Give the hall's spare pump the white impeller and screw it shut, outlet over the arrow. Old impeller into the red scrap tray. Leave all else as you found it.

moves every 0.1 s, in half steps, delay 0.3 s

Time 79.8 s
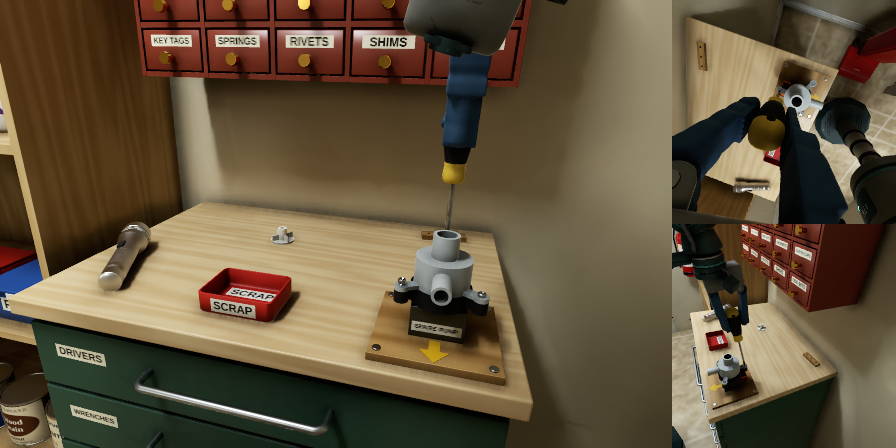C520 R532517357504599515487515402031e468410288

R504498501499462494500
hold
R498500498
hold
hold
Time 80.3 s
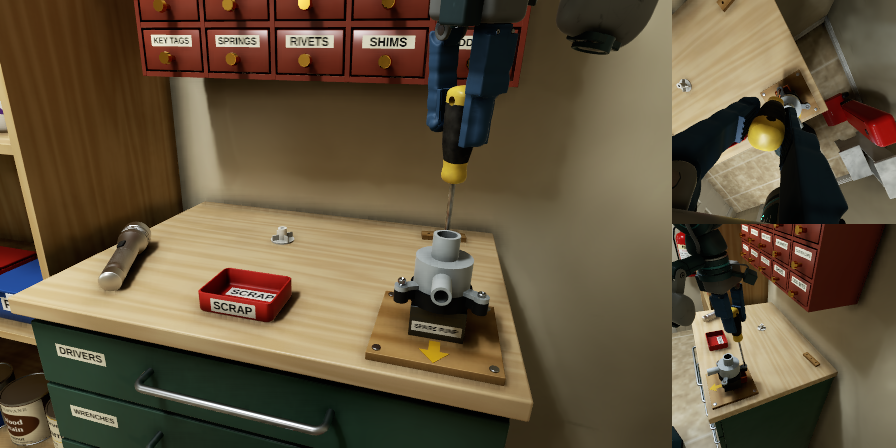C520 R535517358502599514548511413031e470412289

hold
R498490498
R498484498500508502500
R493484496501546506500
R487490495504588511500
R482494496504608511500
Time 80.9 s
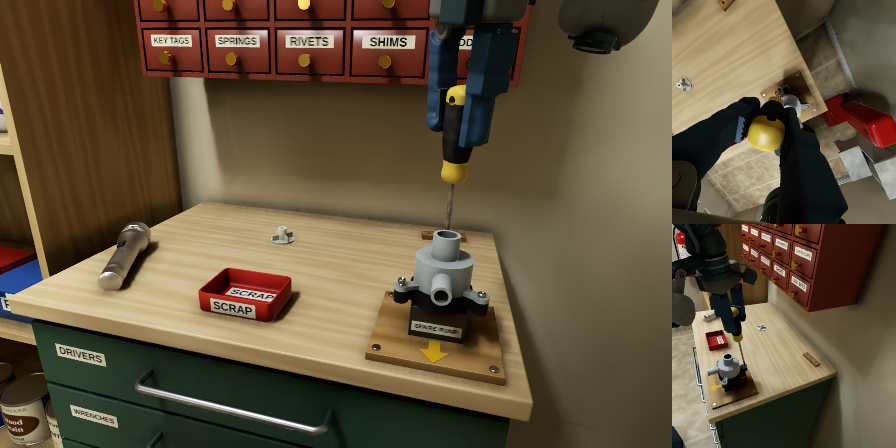C520 R535516358502599514546512412031e470412289

R482496498503610513500
R483498502503610513500
R487496505505610515500
R488494508505610513500
R490494510503610513500
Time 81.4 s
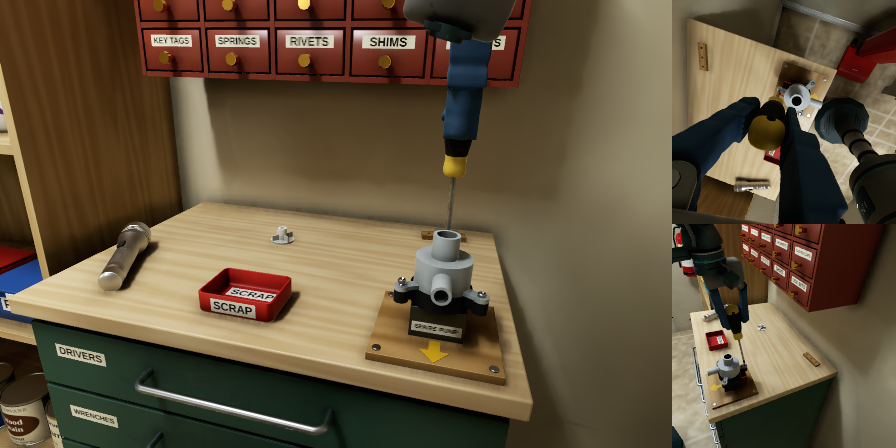C520 R531515358505599514467515407031e468410288

R491494510503610513500
R493496511505610513500
R497496512505610513500
R499494512505612513500
R504494511503612513500
